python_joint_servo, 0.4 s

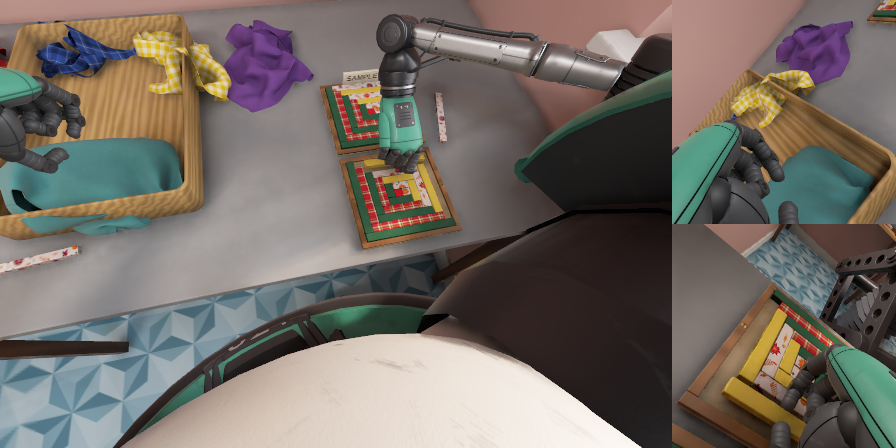R joints 54 65 -65 98 96 -104 -134, 347 -325 16, 1 -1 -100, -97 25 -2, 4, tips 18 33 107, 18 59 108, 7 45 62, -10 42 56, -22 42 51. L joints 73 66 -67 124 68 -61 25, 468 153 173, 0 -1 -100, -83 56 -1, 9, tips 18 -29 107, 18 -64 108, 7 -43 74, -10 -41 66, -21 -39 60. Torso joints 245. Base. Head -27 61. Camera 109 -30 493, 32 -23 -92, -46 -89 6
right.servo_j([0.941, 1.133, -1.135, 1.707, 1.678, -1.808, -2.336])
right.gripper.move(0.004)
right.move_thumb(0.018, 0.033, 0.107)
right.move_index(0.018, 0.059, 0.108)
right.move_middle(0.007, 0.045, 0.062)
right.move_ring(-0.010, 0.042, 0.056)
right.move_little(-0.022, 0.042, 0.051)
left.servo_j([1.274, 1.160, -1.164, 2.171, 1.189, -1.072, 0.433])
left.gripper.move(0.009)
left.move_thumb(0.018, -0.029, 0.107)
left.move_index(0.018, -0.064, 0.108)
left.move_middle(0.007, -0.043, 0.074)
left.move_ring(-0.010, -0.041, 0.066)
left.move_little(-0.021, -0.039, 0.060)
torso.move(0.245)
base.move(0.000, 0.000, 0.000)
head.move(-0.478, 1.058)

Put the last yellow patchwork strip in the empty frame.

right.servo_j([0.929, 1.130, -1.139, 1.732, 1.670, -1.794, -2.310])
right.gripper.move(0.000)
right.move_thumb(0.018, 0.035, 0.106)
right.move_index(0.018, 0.057, 0.107)
right.move_ring(-0.010, 0.043, 0.056)
right.move_little(-0.021, 0.041, 0.051)
left.servo_j([1.274, 1.159, -1.164, 2.170, 1.189, -1.073, 0.433])
left.gripper.move(0.010)
left.move_index(0.018, -0.064, 0.107)
left.move_middle(0.007, -0.044, 0.074)
left.move_ring(-0.010, -0.040, 0.065)
